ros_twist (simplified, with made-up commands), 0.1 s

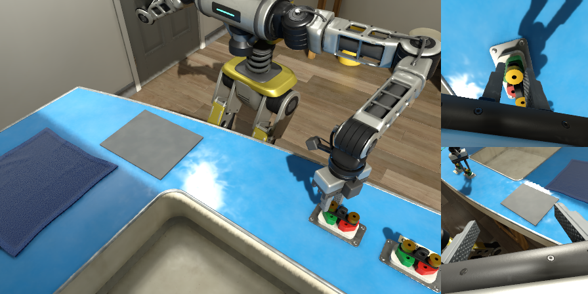R 250 -246 323, 46 77 -44, 86 -50 2, 110. L 313 540 60, -1 1 -100, -94 34 1, 28. Base. Camera 784 671 688, -48 -51 -72, -71 70 -3

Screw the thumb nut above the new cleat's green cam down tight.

right_twist: {linear: {x: 0.000, y: 0.000, z: 0.000}, angular: {x: 0.00, y: 0.00, z: 0.00}}
right_gripper: {position: 0.110}
left_twist: {linear: {x: 0.003, y: 0.001, z: -0.004}, angular: {x: -0.01, y: 0.02, z: 2.08}}
left_gripper: {position: 0.039}
cmd_vel: {linear: {x: 0.000, y: 0.000}, angular: {z: 0.00}}
